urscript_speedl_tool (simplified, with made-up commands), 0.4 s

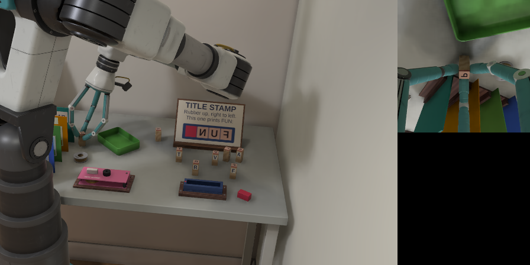R -293 640 1147, -34 92 -19, 3 -19 -98, 14, tips 0 -14 199, 13 8 199, -9 6 199. Base. Camera 1358, 3 47 88, 100 -7 0

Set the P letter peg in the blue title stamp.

speedl(in_tool([0.053, -0.014, -0.133, -0.02, 0.14, -0.45]), a=5)
rq_move(255)
set_thumb([0.000, 0.000, 0.000])
set_index([0.001, -0.001, 0.002])
set_middle([-0.005, 0.001, 0.001])
set_base([0.000, 0.000, 0.000])
